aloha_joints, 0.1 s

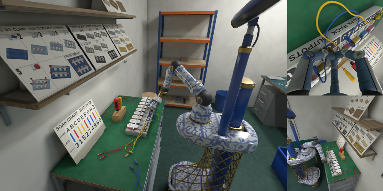R joints 40 54 -12 101 69 62 -149, 481 -219 71, 47 54 -69, 49 49 72, 0, tips 0 -8 131, 8 3 135, -8 2 135. Torso joints 589. Base. Camera 251 1033 837, 21 -88 -43, -97 -23 0
[0.706, 0.946, -0.209, 1.756, 1.203, 1.081, -2.602, 0.00, 0.000, -0.008, 0.131, 0.008, 0.003, 0.135, -0.008, 0.002, 0.135, 0.589, 0.000, 0.000, 0.000]

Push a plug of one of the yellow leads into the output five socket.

[0.705, 0.946, -0.210, 1.756, 1.202, 1.081, -2.601, 0.09, 0.000, -0.017, 0.132, 0.014, 0.008, 0.132, -0.014, 0.008, 0.132, 0.589, 0.000, 0.000, 0.000]
